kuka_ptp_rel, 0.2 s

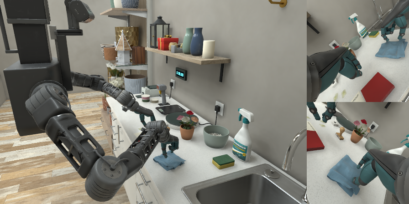R joints 37 52 -53 111 43 -54 26, 539 -171 977, 6 5 -100, 88 46 8, 20, tips 15 22 125, 15 72 125, 6 43 75, -10 40 67. L joints 65 43 -85 119 25 -65 67, 512 52 1027, 17 -6 -98, -93 33 -18, 5, tips 15 -37 125, 21 -57 126, 4 -57 126, -13 -57 122. Torso joints 457. Base. Camera 134 -1006 1571, 34 88 -33, 93 -36 0

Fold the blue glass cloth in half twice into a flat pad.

R: PTP_REL {A1 -0.29, A2 -1.69, A3 -0.77, A4 2.25, A5 -5.93, A6 -6.62, A7 9.27}
R: GRIP(20.3)
L: GRIP(4.6)
